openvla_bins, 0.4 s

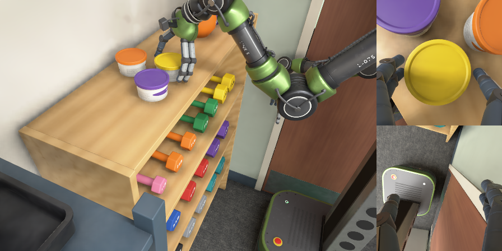R 444 -71 1408, -5 75 66, 10 -66 75, 126, tips 0 -75 146, 12 74 147, -12 74 147. L -50 -171 782, -35 77 53, -59 -62 52, 111, tips 0 65 146, 12 -62 147, -12 -62 147. Camera 1672, 2 -75 -66

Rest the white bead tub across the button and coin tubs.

128 128 128 128 128 128 255 128 128 128 128 128 128 128 128 128 128 125 125 128 128 128 246 128 128 128 128 127 128 128 127 128
